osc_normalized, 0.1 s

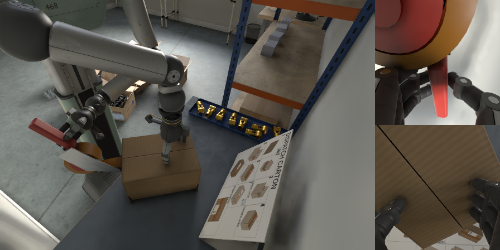R 577 5 209, -2 2 -100, -37 93 2, 90, tips 0 -54 145, 23 53 146, 0 53 147, -23 53 147. L 359 -243 300, 62 -75 24, 47 60 65, 16, tips 0 20 144, 23 -16 147, 0 -13 147, -23 -11 145. Base. Camera 883 -298 776, -44 54 -72, 75 66 4

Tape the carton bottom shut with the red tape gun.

[0.000, 0.000, 0.000, 0.000, 0.000, 0.000, -0.43, 0.000, 0.000, 0.000, 0.000, 0.000, 0.000, 0.000, 0.000, 0.000, 0.000, 0.000, 0.000, 0.000, 0.000, 0.000, 0.000, 0.000, 0.000, 0.98, 0.000, 0.000, 0.000, 0.000, 0.000, 0.000, 0.000, 0.000, 0.000, 0.000, 0.000, 0.000, 0.000, 0.000, 0.000]
